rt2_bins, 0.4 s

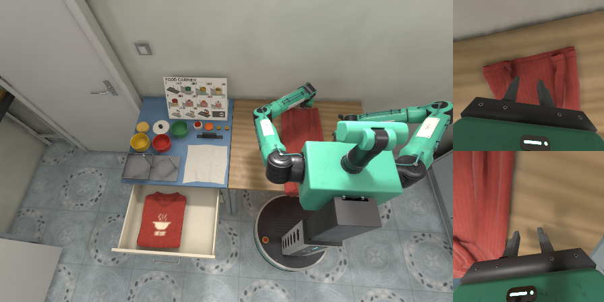R 455 -190 253, -1 1 -100, 37 -93 -1, 38. L 706 17 257, 16 -2 -99, -36 -93 -4, 38. Base. Camera -334 401 1625, 45 7 -89, 6 -100 -5

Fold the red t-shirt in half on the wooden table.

0 172 141 124 128 128 173 167 135 142 125 131 133 82 166 128 128 128
